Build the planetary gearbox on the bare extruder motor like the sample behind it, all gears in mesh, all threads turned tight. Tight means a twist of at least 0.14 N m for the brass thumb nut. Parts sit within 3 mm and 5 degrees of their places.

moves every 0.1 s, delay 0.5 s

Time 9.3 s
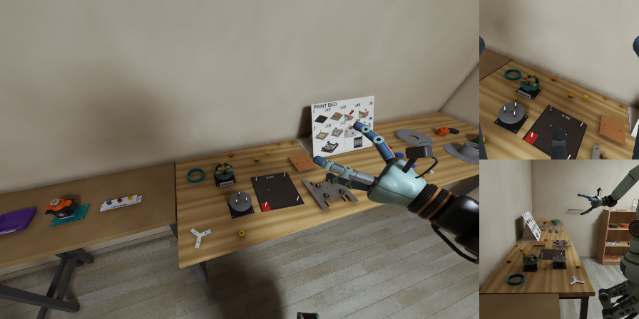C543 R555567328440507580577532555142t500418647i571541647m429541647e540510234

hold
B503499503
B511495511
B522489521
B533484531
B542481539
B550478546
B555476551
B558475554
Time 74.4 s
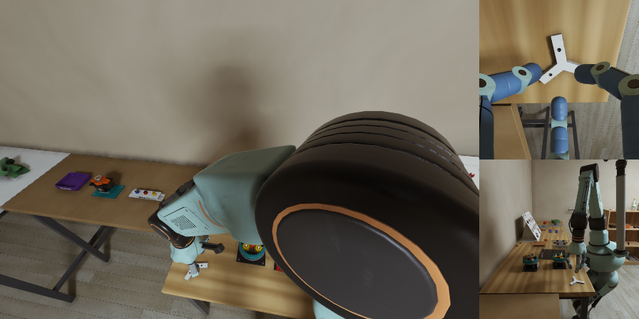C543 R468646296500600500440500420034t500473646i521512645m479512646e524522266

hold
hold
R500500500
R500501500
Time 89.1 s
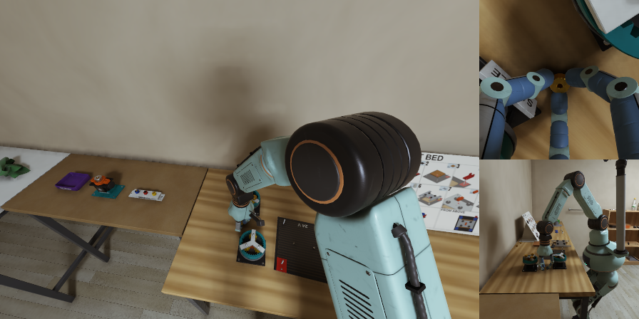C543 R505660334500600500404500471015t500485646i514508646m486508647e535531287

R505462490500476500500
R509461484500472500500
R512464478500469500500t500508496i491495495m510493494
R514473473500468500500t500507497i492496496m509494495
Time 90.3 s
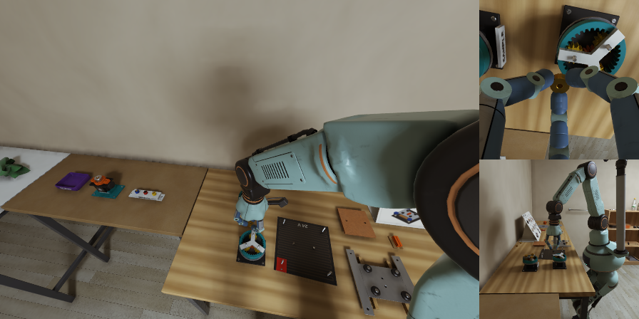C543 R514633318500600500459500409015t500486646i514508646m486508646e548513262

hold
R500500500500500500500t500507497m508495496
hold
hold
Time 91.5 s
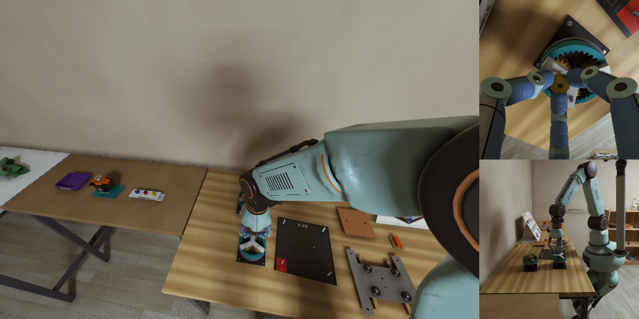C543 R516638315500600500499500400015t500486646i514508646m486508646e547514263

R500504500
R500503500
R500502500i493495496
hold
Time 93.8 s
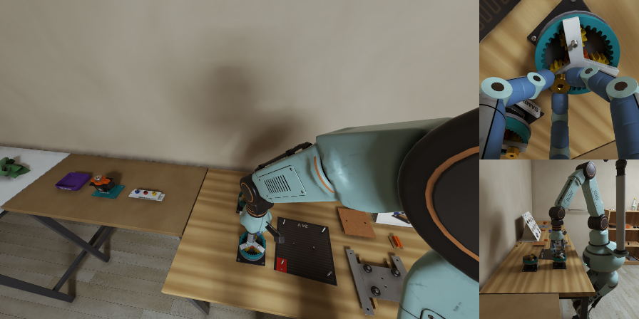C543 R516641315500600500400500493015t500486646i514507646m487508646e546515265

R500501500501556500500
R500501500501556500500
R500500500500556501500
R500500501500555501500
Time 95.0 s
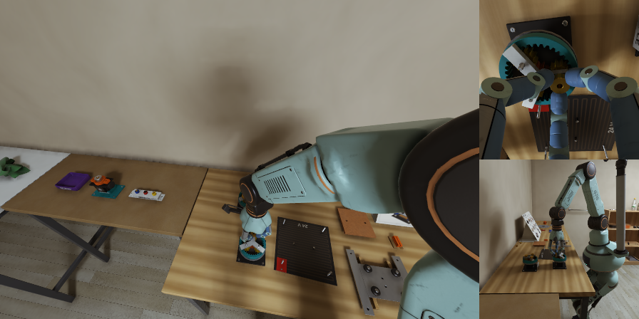C543 R516641314500600500577500564015t500486647i514507646m486508646e547515265

R500501500500546500500
R500501500500533500500
R500500500500518500500
R500500500500506499500
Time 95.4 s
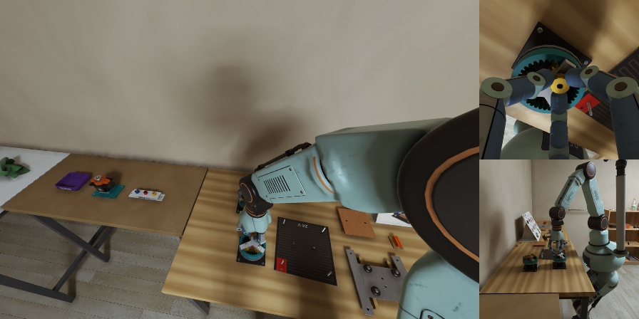C543 R516641314500600500599500487015t500486647i514508646m486508646e546515265

hold
R500501500500500500500
hold
Rt500507497i491497496m508495496
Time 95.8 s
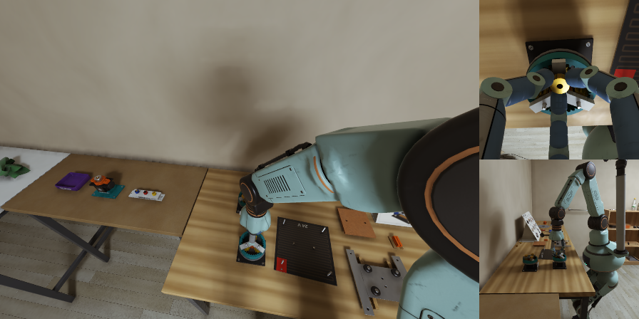C543 R516641315500600500574500432015t500486647i514508646m486508646e546515265

R500500500t500503499i497499499m503498499
Rt500499500i501501500m499500500
Rt500497500i503502500m497501500
Rt500497500
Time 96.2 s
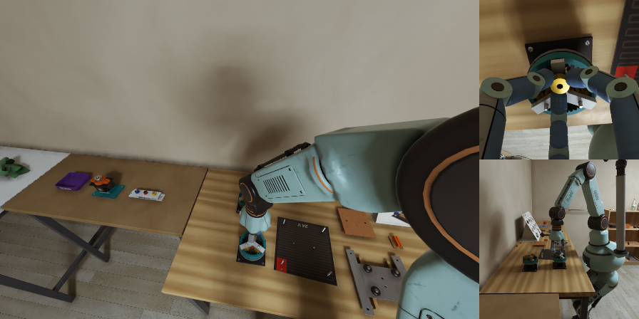C543 R516641315500600500572500430015t500486647i514508646m486508646e546515265

hold
R500500500500499500500t500498500i499500500m500501500
R501499500500491500500i500500501
R501498500500479500500
R501498500500463500500
R500499500500451500500
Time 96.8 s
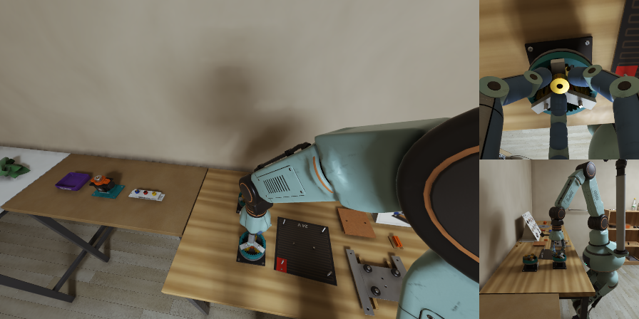C543 R516641315500600500572500430021t500482647i516509646m483509646e546515265

R500499500500445500500
R500500500500443500500
R500500500500443500500
R500500500500443500500
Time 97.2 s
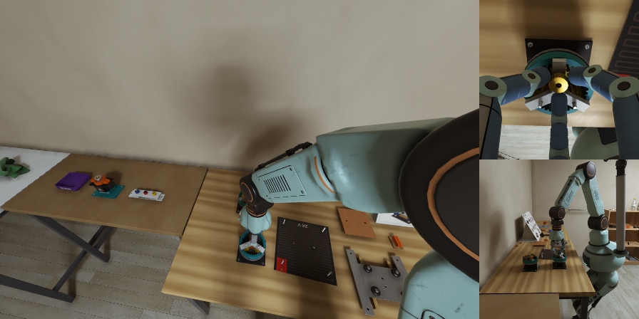C543 R516641315500600500585500448022t500481647i517510647m483510646e547515264

R499500500500443500500
R499500500500443500500
R500500500500444500500
R500500500500444500500
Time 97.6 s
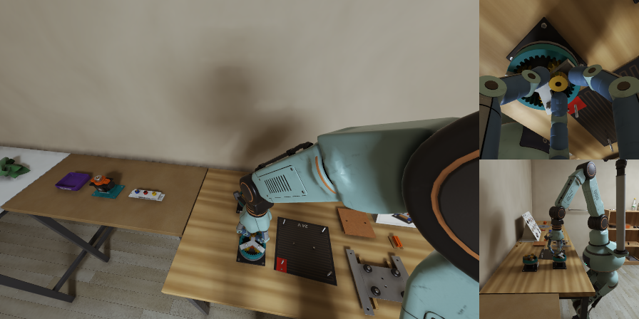C543 R516641315500600500596500527022t500481647i517510647m484510646e547514264

R500500500500444500500
R500500500500443500500
R500500500500443499500
R500500500500444499500
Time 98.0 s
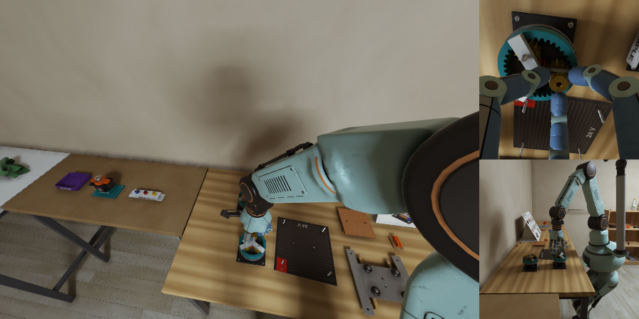C543 R516641315500600500542500591022t500481647i517510647m484510646e547514264

R500500500500444500500
R500500500499444500500
R500500500500443500500
R500500500500443500500
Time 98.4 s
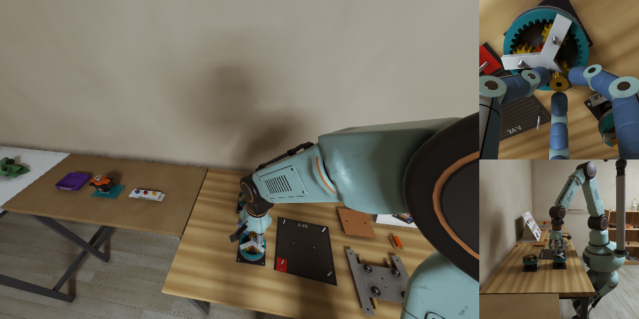C543 R516641314500600500460499591022t500481647i517510647m484510646e547514264

R501500499500444500500
R501500500500444500500
R500500500500443500500
R500500500500443499500
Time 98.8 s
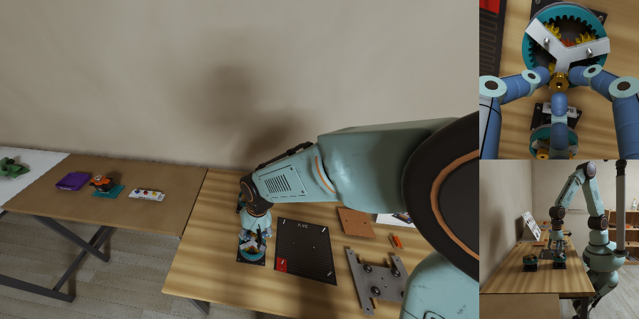C543 R516641315500600500405500530022t500481647i517510647m484510646e547514264

R500500500500443500500
R500500500500445500500
R500501500500457500500
R500501500500470500500
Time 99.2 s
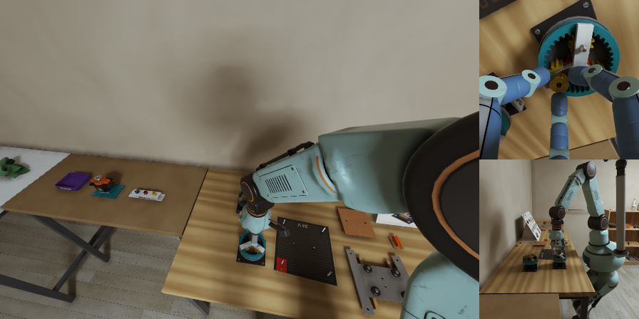C543 R516641314500600500415499448022t500481647i517510647m484510646e547514264

R500501500500485500500
R500502500500495500500
hold
hold
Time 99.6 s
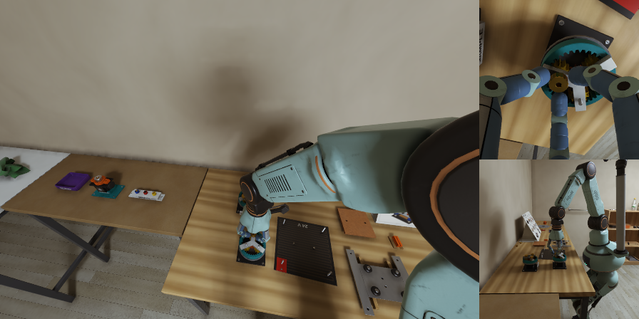C543 R516641314500600500480500402022t500481647i517510647m484510646e547514264

hold
R500500500500501500500t500505500i495497500m504498500
R500500500500503500500
R500500500500506500500t500506500i495497499m504498500
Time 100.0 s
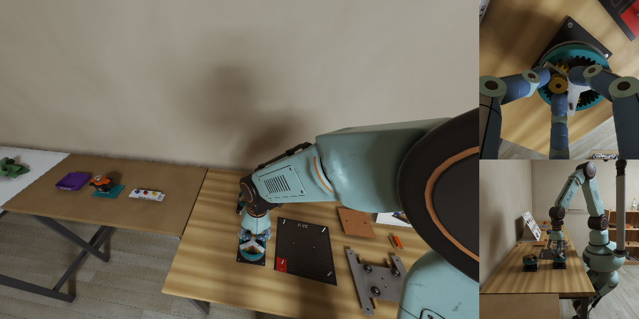C543 R516641314500600500500500400022t500481647i517510647m484510646e546515265

R500500500500509500500t500502499i498499499m501499499
R500500500500517500500t500506497i493496496m506496497
R500500500500526500500t500510495i487493493m511492494
R500500500500538500500t500512494i484492491m514491492
R500500499500549500500
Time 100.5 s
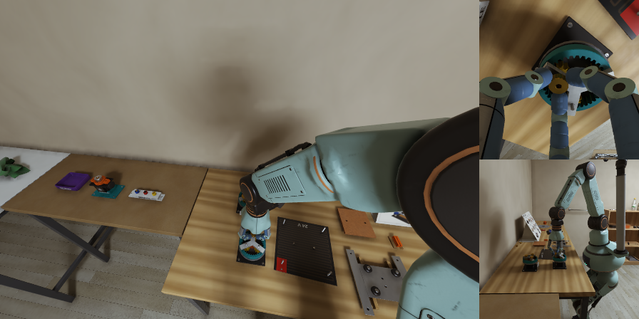C543 R516641314500600500497500400017t500484647i514508648m485509647e546515265

R500500500500554500500
R500499500500555500500
R500499500500555500500
R500500500500555500500
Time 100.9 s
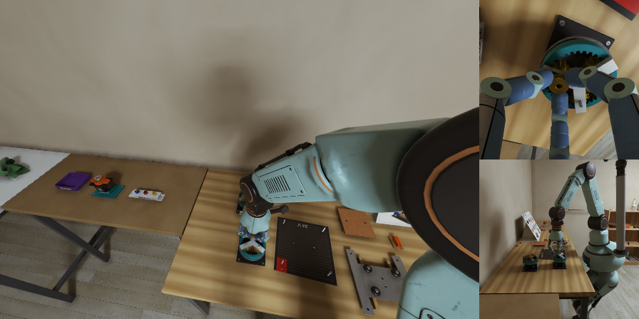C543 R516641314500600500466500406015t500485647i513507647m486509647e546515265

R500499500500555500500
R500499500500555500500
R500500500500555500500
R500499500500555500500
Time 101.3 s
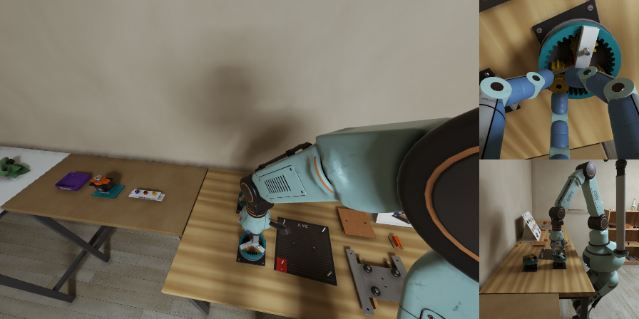C543 R516641314500600500409500459014t500485647i513507647m486508646e547515265

R500499501500554500500
R500499501500555500500
R500499500500555500500
R500499500500555500500
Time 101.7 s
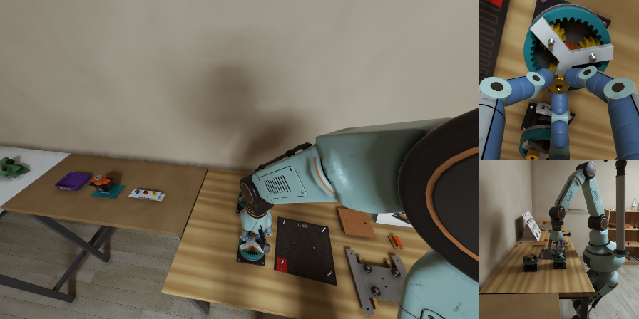C543 R516641314500600500408500540014t500485647i513507647m486509646e547515265

R500499501500555500500
R501499501500555500500
R501499500501554500500
R501499500501554500500
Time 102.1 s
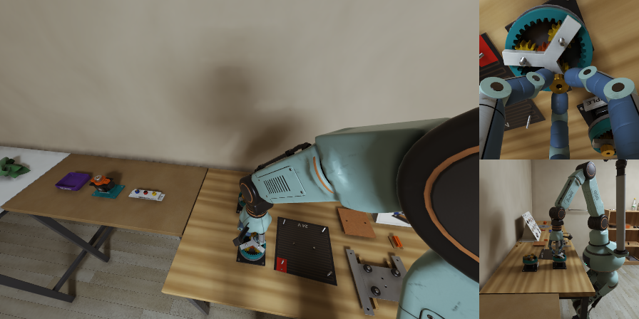C543 R516641314500600500467500594014t500485647i513507647m487508646e547515265

R501499500500555500500
R501499500500555500500i485494492m512491493
R501499500500555500500
R501499500500554500500
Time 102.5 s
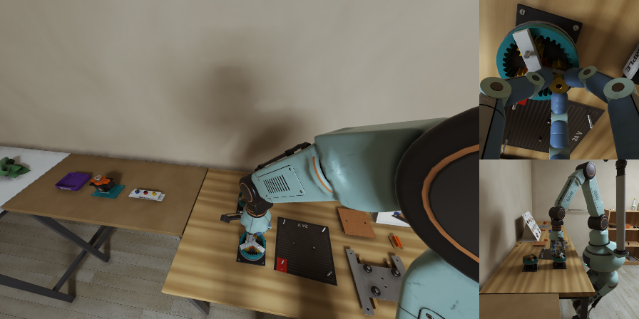C543 R516641315500600500547500588015t500485647i513507647m487508646e546515265

R501499500500555500500
R500499499500553500500
R500499499500545500500
R501499500500534500500
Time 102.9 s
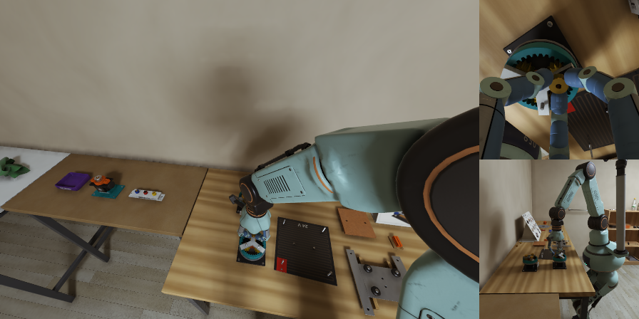C543 R516641315500600500597500526015t500485647i513507647m486508646e547515265

R500499500500519500500
Rm514492492
hold
hold
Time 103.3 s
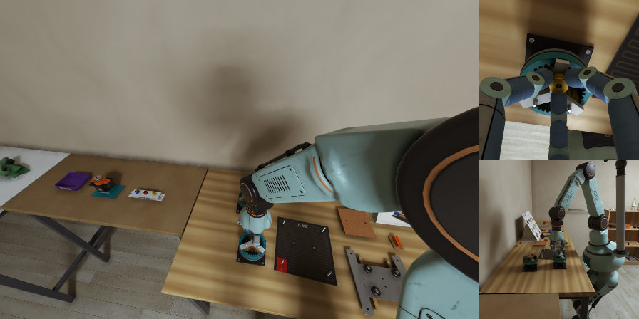C543 R516641315500600500586500449015t500485647i513507647m486508646e546515265

hold
hold
R500498499
hold
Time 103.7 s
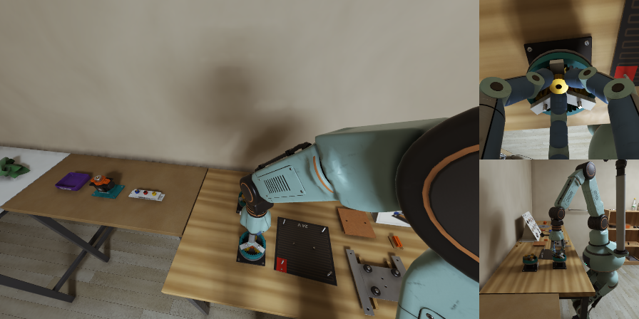C543 R516641315500600500572500430014t500485647i513508647m486508646e546515265

hold
Rt500508496i489495494m511494494
Rt500503499i496498499m504498499
Rt500499500i501501500m499500500
Rt500497500i503502500m497501500
Rt500497499m497502499
R500499500
Rt500499500i502501500m499501500
hold
R500500500500499500500
R500500500500491500500
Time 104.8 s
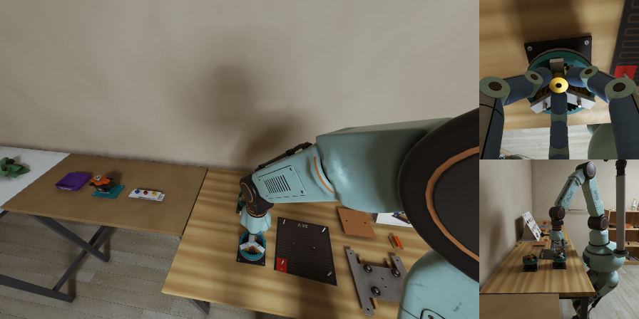C543 R516641314500600500572500431019t500482647i515509647m485508647e547515264

R500499500500480500500
R500498500500464500500
R500499500500451500500
R500499500500445500500
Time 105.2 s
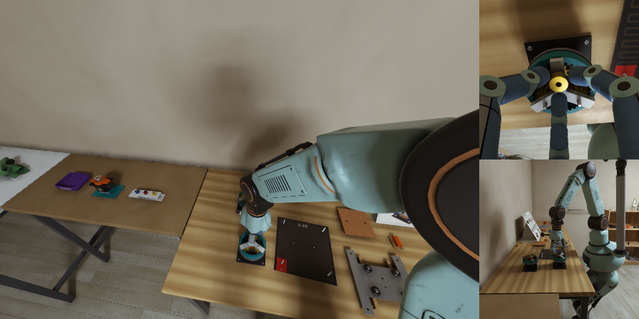C543 R516641314500600500572500431023t500481647i517510647m483510646e547515264

R500500500500443500500
R500500500500443500500
R500500500500443500500
R500500500500443500500
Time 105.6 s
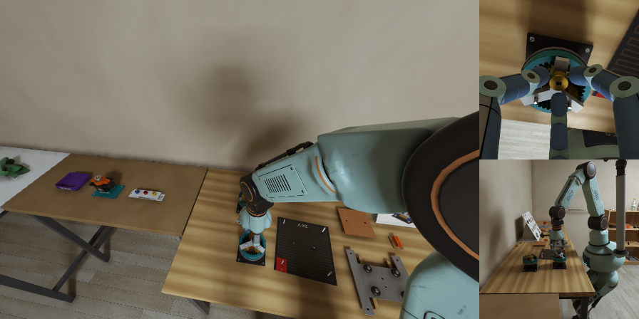C543 R516640314500600500594500465023t500481647i517510647m483510646e547514264

R500500500500444500500
R500500500500444500500
R500500500500443500500
R500500500500443500500
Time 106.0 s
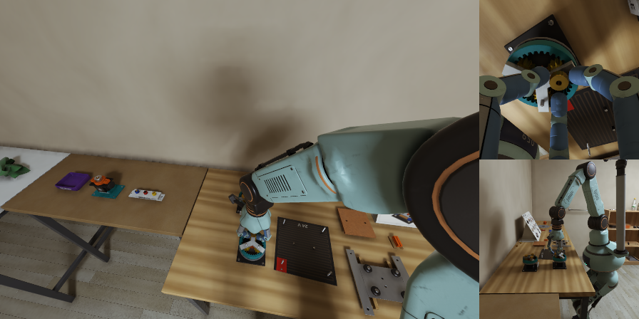C543 R516640314500600500588500548023t500481647i517510647m483510646e547514264

R500500500500443500500
R500500500500444500500
R500500500500444500500
R500500500500443500500
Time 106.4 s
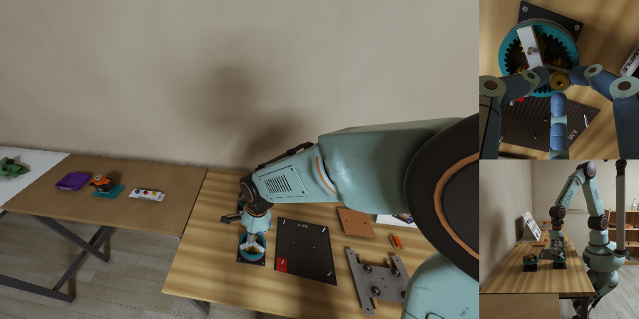C543 R516640314500600500523500597023t500481647i517510647m483510646e547514264

R500500500500443499500
R500500500500443499500
R500500499500443500500
R500500500500444500500
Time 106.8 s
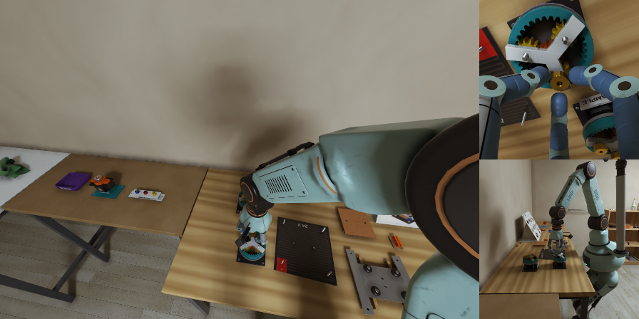C543 R516640314500600500441500581023t500481647i517510647m483510646e547514264

R500500500500443500500
R500500500500443500500
R500500500500443500500
R500500500500443500500
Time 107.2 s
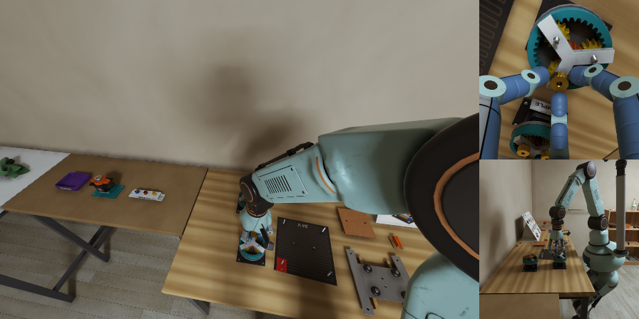C543 R516640314500600500400500509023t500481647i517510647m483510646e547514264

R500500500500446499500
R500501500500457499500
R500502500500470500500
R500502500500484500500
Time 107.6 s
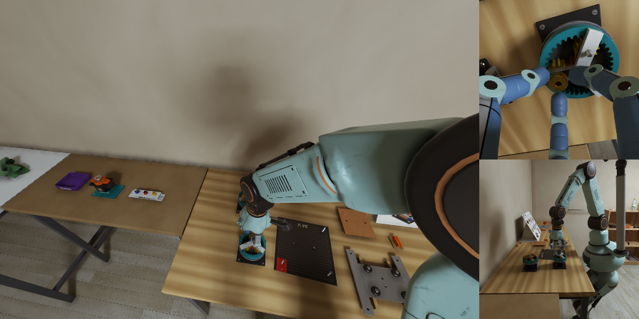C543 R516640314500600500428500431023t500481647i517510647m483510646e547514264

hold
hold
hold
hold
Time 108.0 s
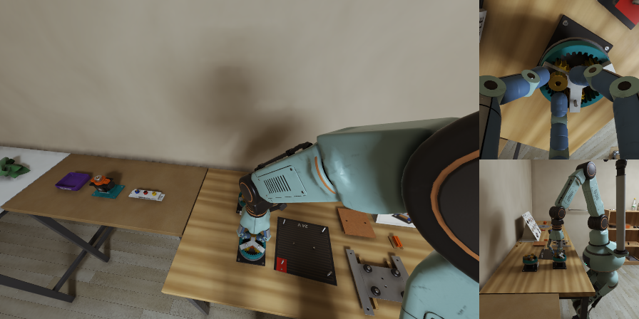C543 R516641314500600500491500400023t500481647i517510647m483510646e547514264

hold
R500501500
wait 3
R501500501t500505500i495497500m504498500
R501500501500502500500
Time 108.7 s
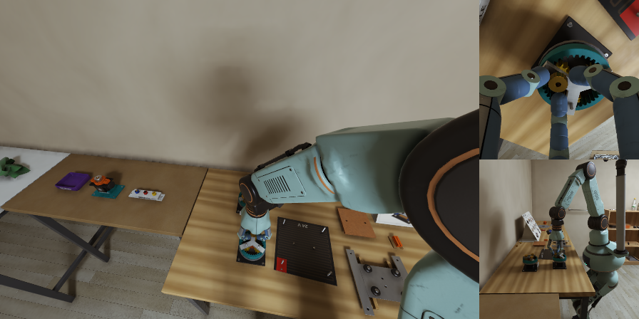C543 R516641314500600500499500400023t500481647i517510647m483510646e547515264

R500500501500506500500t500505500i495497499m504498500
R500500500500509500500t500500499i494497500m500500499
R500501500500517500500t500504498i495497497m504497498
R500501500500526500500t500508496i490494494m509493495
R500500500500538500500t500512495i486493491m513491493
R499500500500549500500t500509496i488495493m511492494
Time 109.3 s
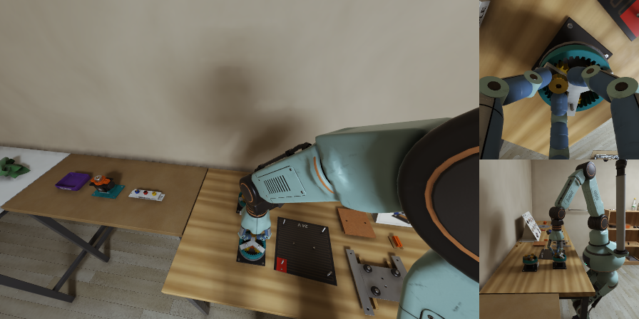C543 R516641315500600500498500400018t500483647i514508647m484509647e546515265

R499500500500554500500i489496495m509492495
R500500500501556500500t500509496i487495494m510491494
R500500500501555500500t500510495i485494492m511490493
R499500501500554501500t500511495m512489493
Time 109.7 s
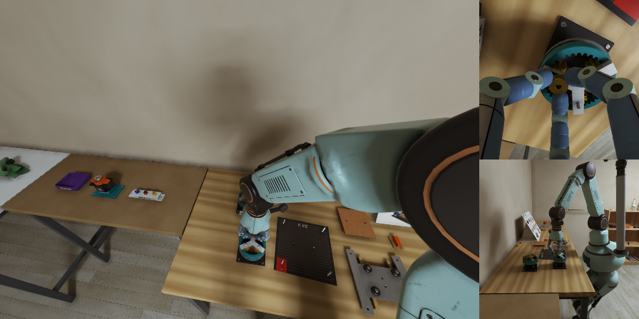C543 R516641315500600500473500404016t500485646i513507647m486509646e546515265

R500500501500555501500
R500499501500555500500
R500499501500555500500
R500500501500555500500
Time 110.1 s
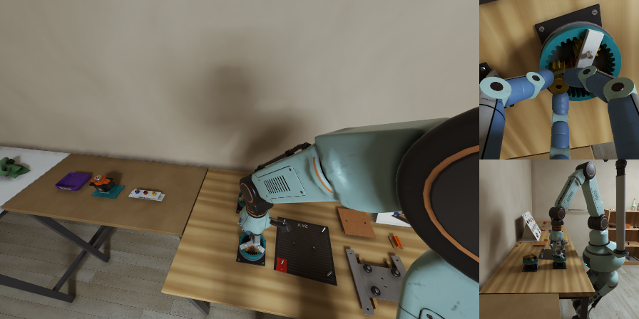C543 R516641314500600500413500450015t500485646i513507647m486510646e546515265

R500500501500555500500
R500500501500555500500
R501500501500555500500i484495492m511489493
R501499501500554500500
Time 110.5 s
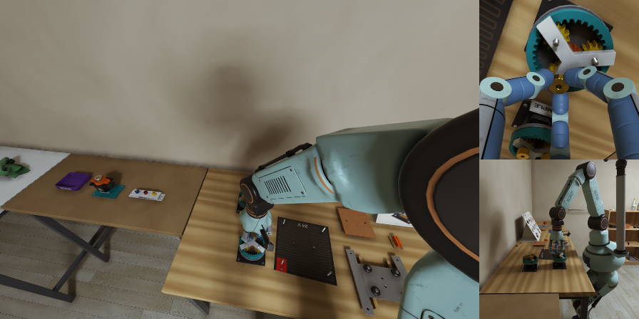C543 R516641314500600500404500529014t500485646i513507647m487509646e547515265

R501499501500555500500
R501500501500556500500
R501500500501555500500
R501500500501554500500
